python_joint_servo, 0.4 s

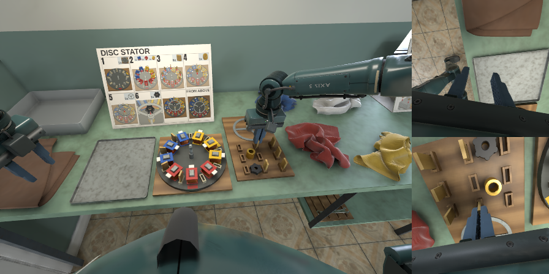R joints 100 38 -122 87 -80 65 44, 511 -234 56, 0 0 -100, 0 100 0, 4. L joints 91 77 -91 114 -90 90 -75, 393 364 148, 1 0 -100, 93 -37 1, 41. Torso joints 379. Base. Camera 109 -9 508, 69 -7 -72, -11 -99 0
right.servo_j([1.750, 0.672, -2.138, 1.519, -1.390, 1.128, 0.767])
right.gripper.move(0.004)
left.servo_j([1.594, 1.347, -1.591, 1.983, -1.566, 1.565, -1.309])
left.gripper.move(0.041)
torso.move(0.379)
base.move(0.000, 0.000, 0.000)

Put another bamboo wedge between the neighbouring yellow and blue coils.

right.servo_j([1.795, 0.571, -2.077, 1.481, -1.334, 1.213, 0.821])
right.gripper.move(0.000)
left.servo_j([1.593, 1.346, -1.591, 1.982, -1.566, 1.565, -1.310])
